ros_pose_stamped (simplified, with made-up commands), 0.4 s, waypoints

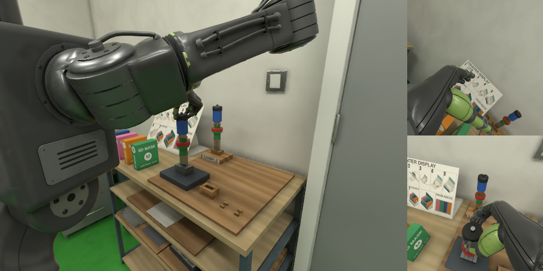R 461 -81 1077, 20 48 -85, 93 -36 1, 39, tips 16 20 124, 24 74 125, 6 74 124, -10 43 56, -22 42 51. L 428 299 1220, 53 -81 -25, -84 -54 -3, 96, tips 15 12 123, 21 -106 124, 4 -106 125, -13 -107 122, -28 -104 102. Base. Camera -175 -440 1213, 88 38 -29, 39 -92 -1
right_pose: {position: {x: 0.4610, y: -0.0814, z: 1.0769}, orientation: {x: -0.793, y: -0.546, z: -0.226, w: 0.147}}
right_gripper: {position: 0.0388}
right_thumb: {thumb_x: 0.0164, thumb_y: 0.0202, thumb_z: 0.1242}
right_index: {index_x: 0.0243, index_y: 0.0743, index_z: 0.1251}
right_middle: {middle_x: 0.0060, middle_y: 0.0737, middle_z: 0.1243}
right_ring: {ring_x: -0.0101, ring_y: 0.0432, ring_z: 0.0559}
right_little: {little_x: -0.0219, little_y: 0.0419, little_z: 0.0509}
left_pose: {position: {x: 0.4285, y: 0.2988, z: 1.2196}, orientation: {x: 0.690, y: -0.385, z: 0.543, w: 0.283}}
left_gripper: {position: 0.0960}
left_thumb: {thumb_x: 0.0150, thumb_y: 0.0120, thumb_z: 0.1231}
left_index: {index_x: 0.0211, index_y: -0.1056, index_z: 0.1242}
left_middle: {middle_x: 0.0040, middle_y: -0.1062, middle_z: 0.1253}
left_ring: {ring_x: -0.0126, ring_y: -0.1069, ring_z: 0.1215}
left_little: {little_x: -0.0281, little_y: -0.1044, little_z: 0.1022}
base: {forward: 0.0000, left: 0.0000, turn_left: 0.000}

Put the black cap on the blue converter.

right_pose: {position: {x: 0.4612, y: -0.0807, z: 1.0797}, orientation: {x: -0.794, y: -0.546, z: -0.222, w: 0.149}}
right_gripper: {position: 0.0241}
right_thumb: {thumb_x: 0.0173, thumb_y: 0.0444, thumb_z: 0.1172}
right_index: {index_x: 0.0226, index_y: 0.0626, index_z: 0.1222}
right_middle: {middle_x: 0.0054, middle_y: 0.0628, middle_z: 0.1214}
right_ring: {ring_x: -0.0102, ring_y: 0.0435, ring_z: 0.0557}
right_little: {little_x: -0.0215, little_y: 0.0419, little_z: 0.0510}
left_pose: {position: {x: 0.4299, y: 0.2989, z: 1.2193}, orientation: {x: 0.690, y: -0.386, z: 0.543, w: 0.283}}
base: {forward: 0.0000, left: 0.0001, turn_left: 0.000}
